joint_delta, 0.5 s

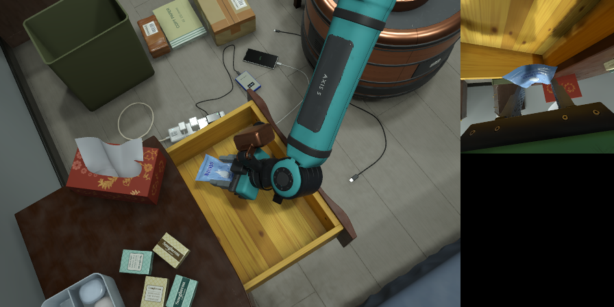R joints 12 40 89 -65 64 122, 898 -366 619, -8 -81 -58, 100 -10 0, 53. Camera 1178 -176 1537, -33 -18 -93, -25 96 -10

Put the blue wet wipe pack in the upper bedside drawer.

R497589475528541598499
